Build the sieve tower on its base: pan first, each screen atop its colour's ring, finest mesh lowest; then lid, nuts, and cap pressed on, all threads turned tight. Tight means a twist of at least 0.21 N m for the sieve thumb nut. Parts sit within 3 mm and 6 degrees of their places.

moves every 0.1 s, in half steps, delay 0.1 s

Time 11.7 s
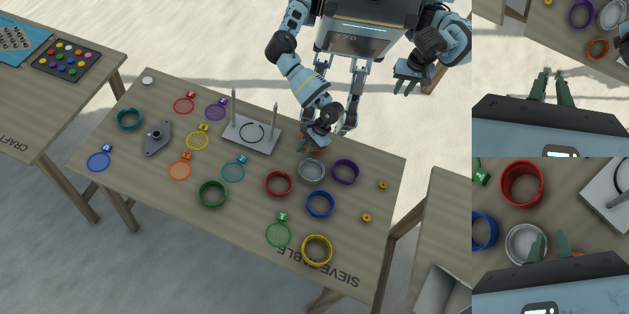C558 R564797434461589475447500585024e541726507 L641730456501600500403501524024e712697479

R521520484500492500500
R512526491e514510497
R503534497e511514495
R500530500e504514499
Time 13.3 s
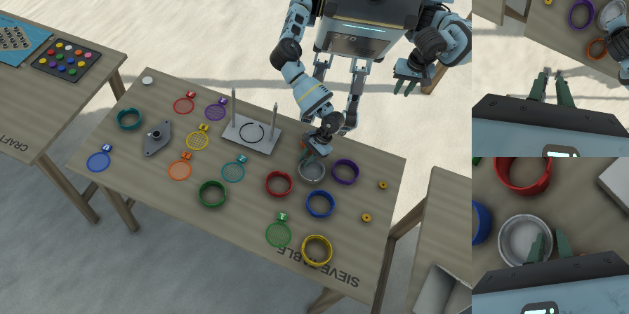C558 R567807431462589473443500582017e546733505 L641730456501600500403501524024e711697479

hold
hold
hold
R500500500500500500500
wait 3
R500492500
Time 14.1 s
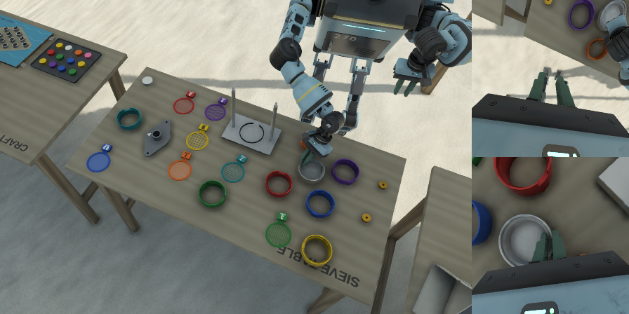C558 R568807431462589473443501582010e546733505 L641730456501600500403501524024e711697479

R500476500
R495458512
R488444528
R480442550e445450526
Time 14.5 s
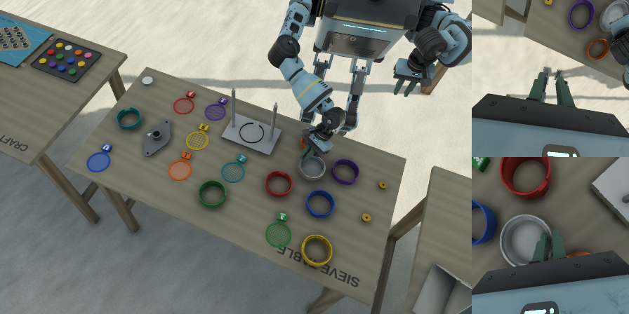C558 R567801433462589473443500582010e544730506 L641730456501600500403501524024e711697479

R473450573e429452538
R468462586e425458546
R466474595e426466549
R467486599e431476554
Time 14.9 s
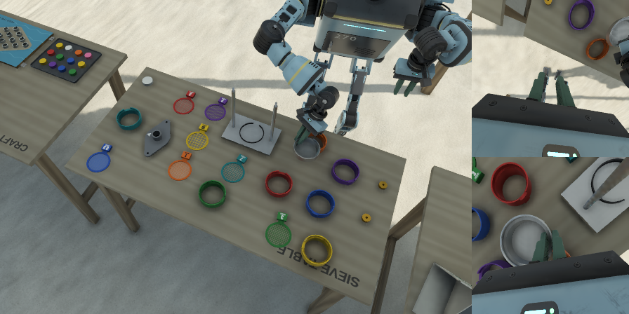C558 R561791449462589473443501582010e530720513 L641730456501600500403501524024e712697479

R467496599e437486553
R463502598e438494557
R455506594e437498563
R443506586e437500571
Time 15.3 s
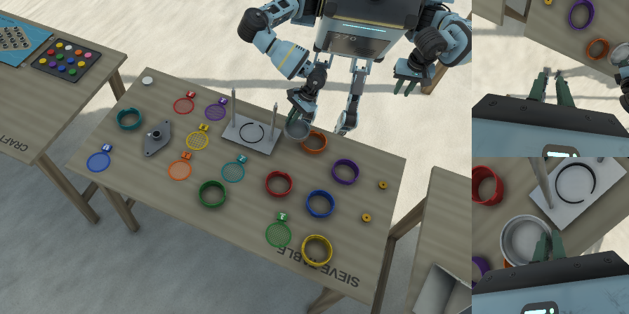C558 R553790471463589473443501582010e515716526 L641730456501600500403501524024e712697479

R431504579500502500500e436506582
R419506565500504502500e439506587
R409506549500506502500e446508590
R405510526500506502500e456516581
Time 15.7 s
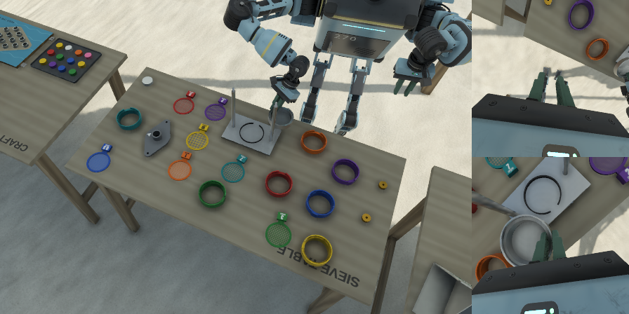C558 R537791487462589474444501583010e502717543 L641730456501600500403501524024e712697479

R404510495500506500500e473512558
R415516474500506500500
R428516458500506500500
R446516456500504502500
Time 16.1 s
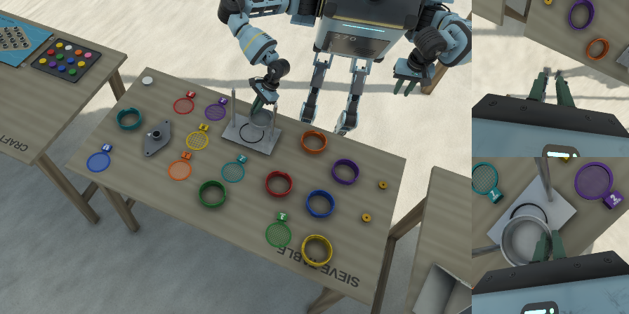C558 R518794485461589476448500586010e495720556 L641730456501600500403501524024e712697479

R468510463
R484506475498502500500
R494502491
hold
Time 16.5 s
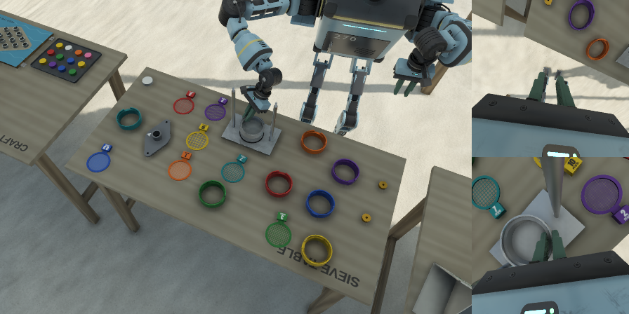C558 R511797478460589477450500587010e496722553 L641730456501600500403501524024e711697479

hold
hold
R501512498498500492500
R501526496497500486500
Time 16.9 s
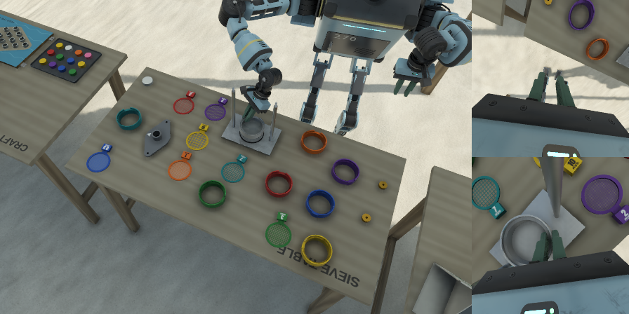C558 R511797478460589477450501587010e496722553 L641730456501600500403501524024e711697479

R500524498
R500516500
R502512500
R502508500e501494496
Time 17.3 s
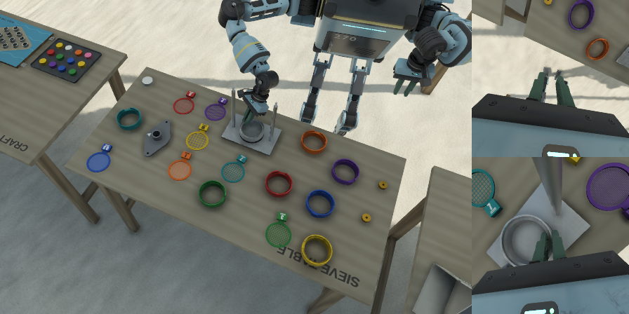C558 R511802478465590476450504587010e495724554 L641730456501600500403501524024e711697479

R500506500
R500506500
R500506500
R500506500
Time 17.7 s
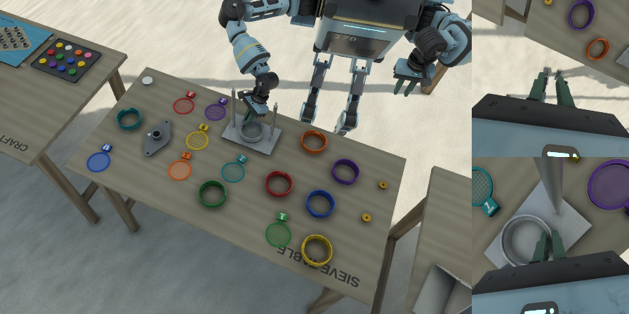C558 R511803478465590475450504587010e496724553 L641730456501600500403501524024e711697479

hold
hold
hold
R500504500501500498540 L510512491500494500500
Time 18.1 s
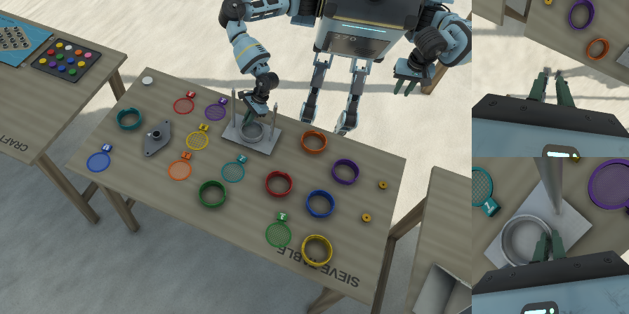C558 R511804478465590475450505587010e496724553 L641730456501600500403501524024e711697479

R500504500501500498540 L524524482498486500500
R500504500500500500538 L540538471496474501500
R500498500 L552546462496464501500
R500484502 L559554456494454500500e549522506
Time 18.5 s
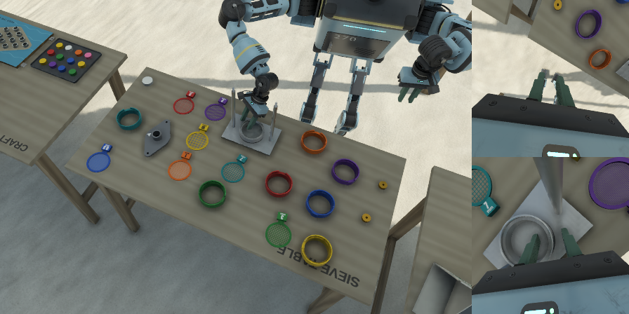C558 R511804478465590475450505587051e496724553 L647736452500600498400501510024e716700479

R500470500 L559556456494448500500e545520507
R500458502 L556554459494444500500e539522507
R501452512 L554552462493444498500e532522506
R502450533 L554548462493444496500e526518506
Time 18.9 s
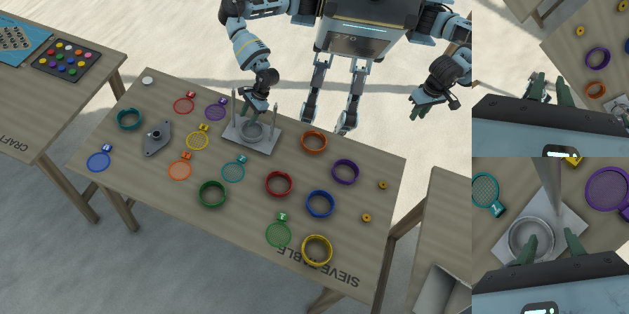C558 R511797478465590475450505587053e495722554 L660749442502600494405500470024e726705480

R501458553 L552546462493442496500e522516505
R502476576 L551546465493442496500e515514502
R503490588 L551548465495442495500
R502504584 L550546467495442495500
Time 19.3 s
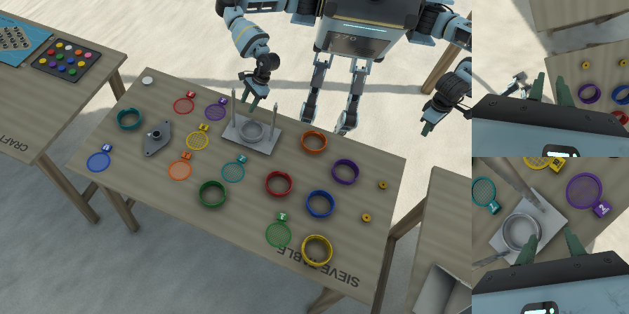C558 R512790492465590475450505586053e492720566 L672759434509599491427501432024e731709481

R501510572 L550544467495444495500
R501512555 L553548464496442493500
R503512536 L553548464498442492500
R502508518502500500500 L553550466498444492500e492518492
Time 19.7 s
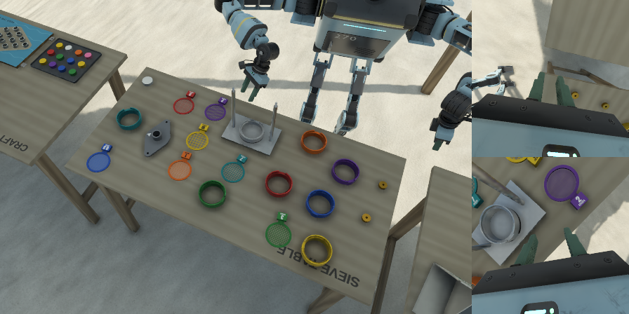C558 R513791506465590474450505586053e490726581 L683769426517598494463501407024e732714481

L555550466496444493500e492518492
L559552463498444492500e487520491
L561554462500446492500
L557554463499454494500
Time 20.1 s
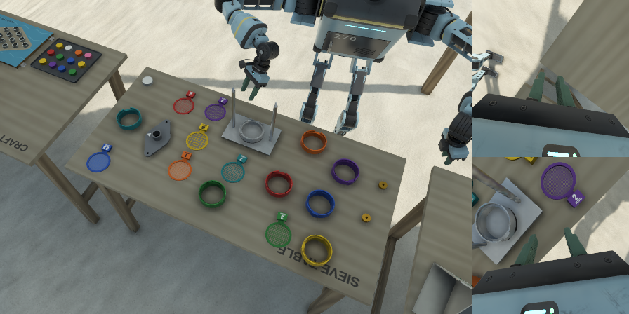C558 R513792507465590475450505587053e490727583 L695780418523597502505501400024e730718479

L553552466499462494500
L543538473499474496500
L528526481500484498500
L514512490
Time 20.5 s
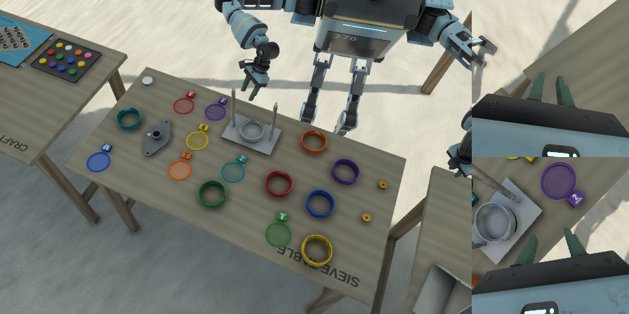C558 R513792507465590475450505587053e490727583 L706790411525597508531500405024e725725476

L503504497500498500500
hold
hold
hold
B502498499
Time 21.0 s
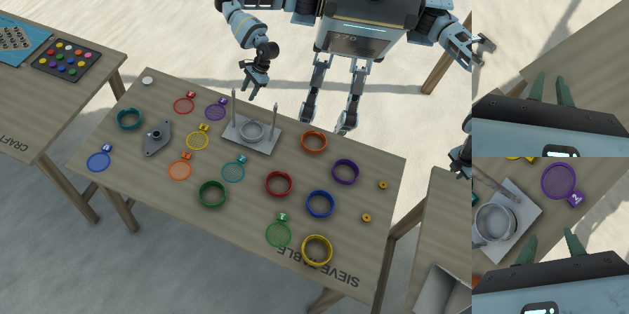C558 R513792507465590475450505587053e490727583 L707791411524597509533500406024e724726476

B504494498
B507490497
B510486495
B513482494
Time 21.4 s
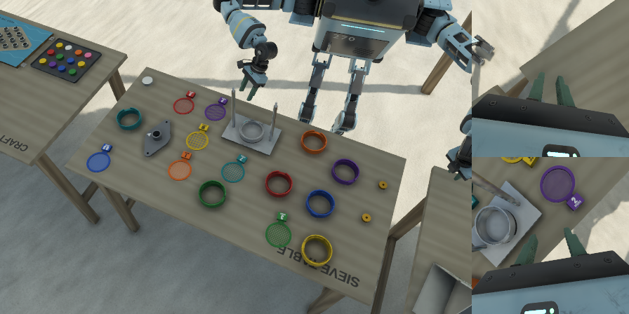C558 R511792507465590475450505587053e487727583 L704791410524597509533500405024e721726474

B515479493
B517476491
B520472490
B522469489
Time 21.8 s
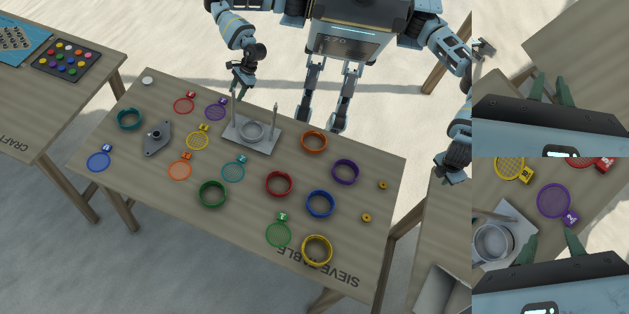C558 R498792506465590476452505588053e477727582 L689791404525597508530500405024e708726468

B523467489
B524465488
B525464488
B526463487
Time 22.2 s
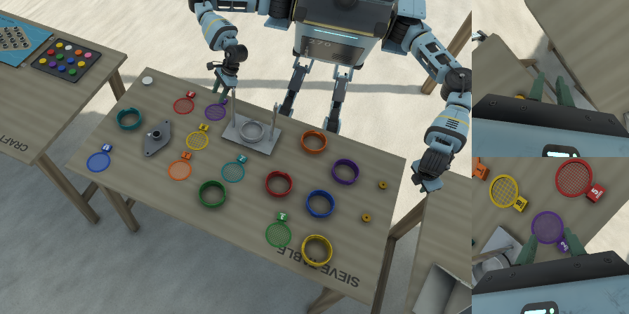C558 R481792504464590477455505589053e460727582 L669791397525597507527500404024e688726460

B527463487
B527462487
B527462487
B526463487
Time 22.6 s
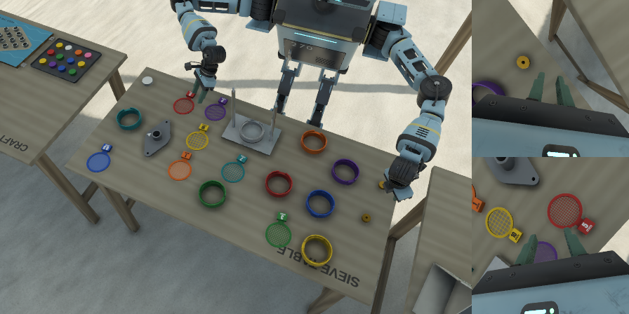C558 R457792503463590479459505591053e441727582 L639791388525597506523500403024e664726451

B525464487
B524466488
B523468489
B521471490
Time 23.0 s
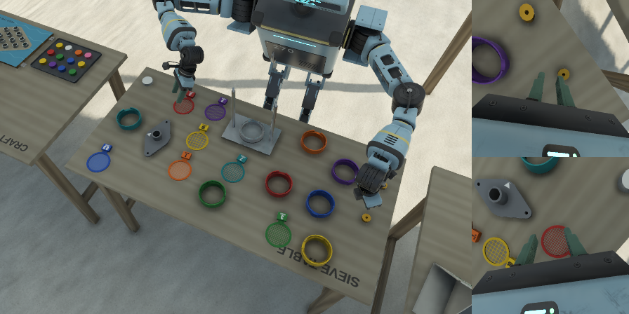C558 R435792504462590480463505593053e423727582 L613791381525597505519500402024e640726443

B519473491
B517476492
B515479493
B512483494
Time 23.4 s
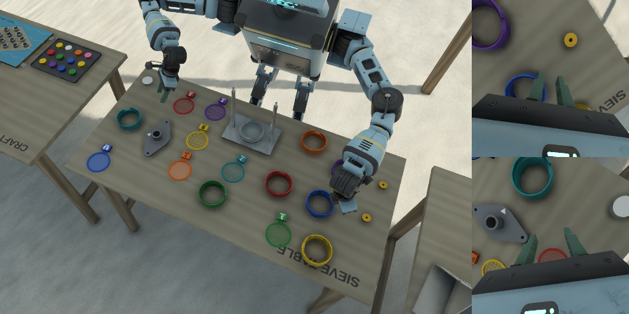C558 R419792504462591481465505594053e409727583 L594791377526597504517500401024e622726438

B509487495
B506492497
B503496498
hold
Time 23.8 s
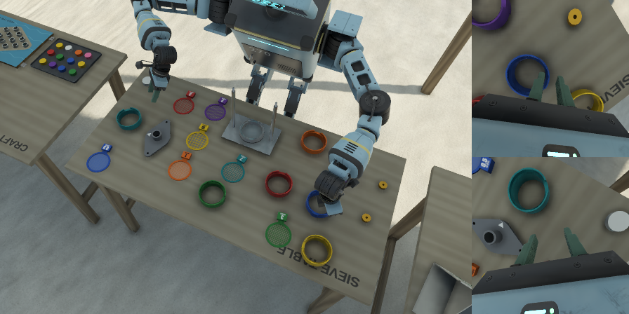C558 R411792505462591482467505594053e402727584 L583791375526597504515500401024e613726435

hold
hold
hold
hold
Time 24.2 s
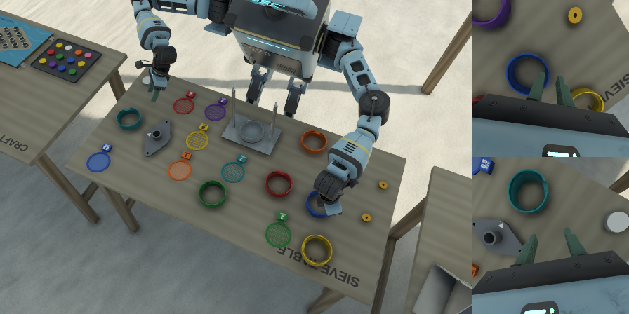C558 R411792505461590482467505594053e402727584 L583791374526597504515500401024e613726435

R490500487500496500500 L496510500
R476502471500492500500 L493520499
R460504452501484502500 L491524500
R449504437501476502500 L492522502
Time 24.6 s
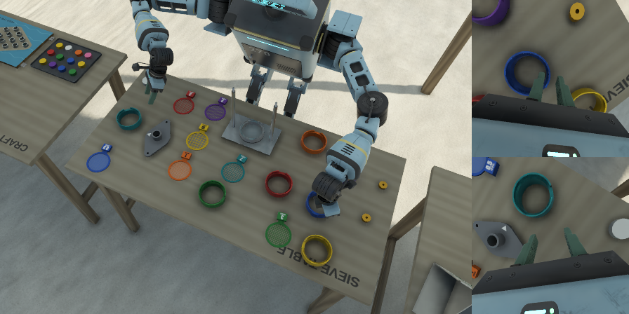C558 R407792501462590480463504593053e401726583 L582794374526597504515500401024e612728435

R441502428501468502500 L494512501
R435502422501462502500e499488459
R435504420499458503500e500484456 L500500500
R436504419500456504500
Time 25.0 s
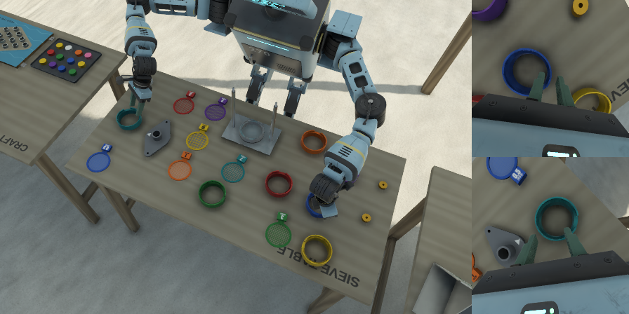C558 R394793485467590472441503580053e401724575 L581796374526597504515500401024e610729435

R437504421500454504500
R435504422499454503500
R435506422497458503500
R435508422497460503500
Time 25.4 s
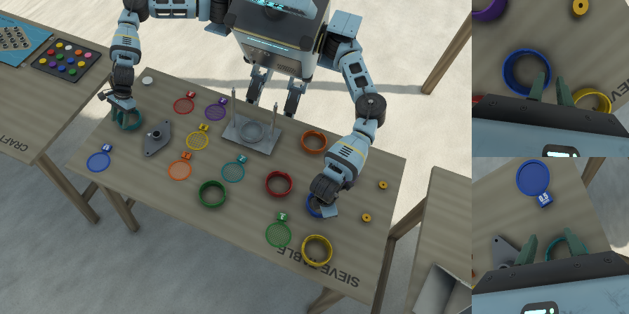C558 R379794467476589462417501556053e401723563 L581796375526597504515500401024e611729435

R441512428499466503500e514514425
R447514438499474503500
R460514452498482501500
R475512470500488500500
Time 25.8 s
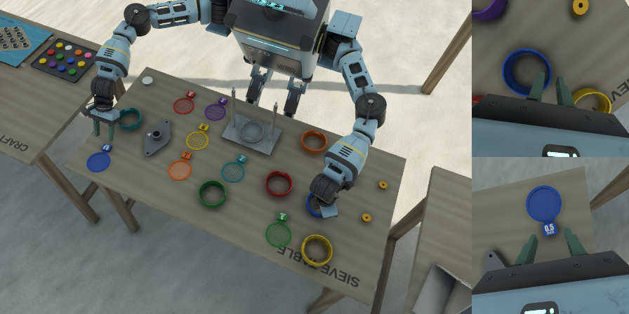C558 R368796454483589457407500537053e404727547 L581796375526597504515500401024e611729435

R487506486
hold
hold
R505508502 L496510500
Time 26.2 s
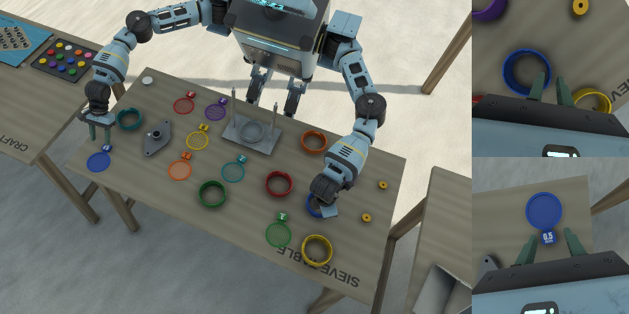C558 R365798450485589456405500532053e406730541 L581796375526597504515500401024e611729435

R512516501 L494520501498500501500
R513520500497502499500 L494530501
R512518501 L498534501
R507526501500500500500 L500530500
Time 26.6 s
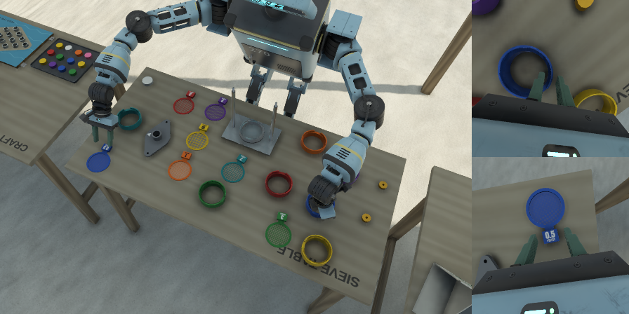C558 R367801450485588455406501533053e405731542 L580801375525597503515499401024e610731434

R502534499 L500522500
R501532497 L500514500
R500522500 L500508500
R501514502 L502504499
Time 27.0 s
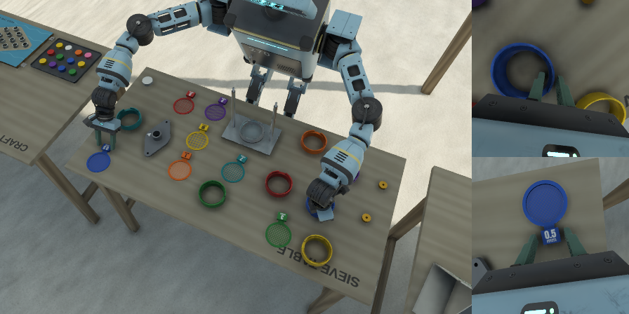C558 R367808450485588455406501533053e406734541 L580806375525597503515499401024e609734434

R500508500
hold
hold
R498500501
hold
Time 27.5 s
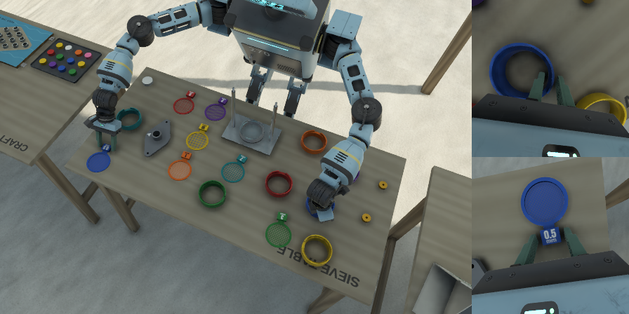C558 R368809450485588455406501533053e406735540 L580806374525597503515499401024e609734434

R500500500500500500460 L500500500500500500476
R500500500500500500460
R500500500500500500460
R500500500500500500464
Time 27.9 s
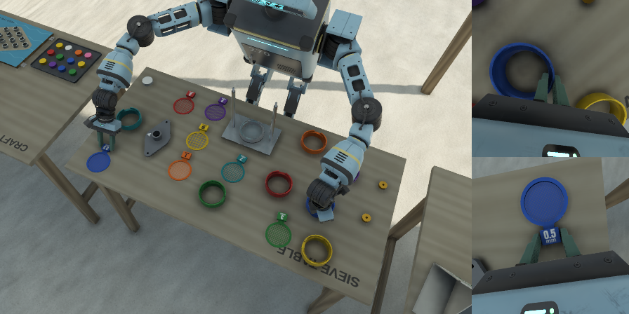C558 R367809450485588455406501533036e406735540 L580806375525597503515499401010e609734434

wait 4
R500498500 L500498500
R501484502 L500488500
R504468500e497476508 L500474500
R523458498e495468513 L500458500
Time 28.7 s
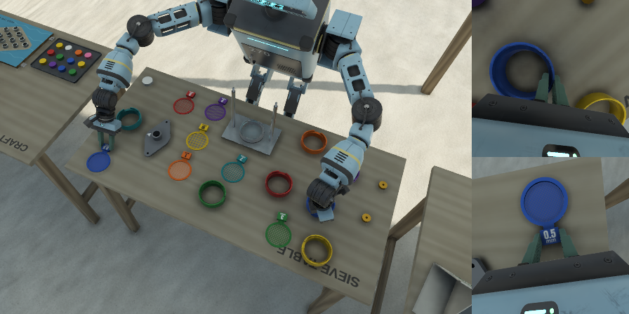C558 R367808450485588455406500533035e406735541 L580805374525597503515499401009e609734434

R545454497e494462520 L500450500
R568458495e495460522 L500456500
R587462493500500500500e497460517 L500468500
R598472493 L500484500
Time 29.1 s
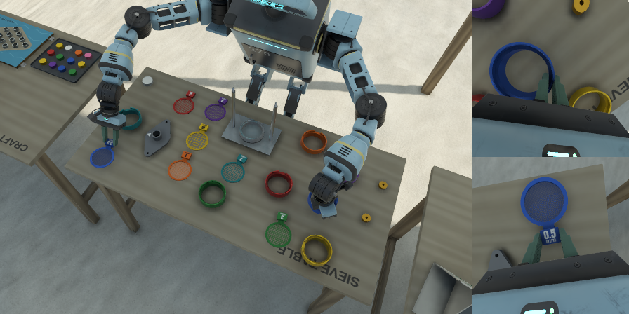C558 R377798449485588455406500533035e404727545 L580795374525597503515499401009e611729435

R600478493
R600484493500502500500
R602486493500504500500 L498500501
R602488493499508498500e511480475
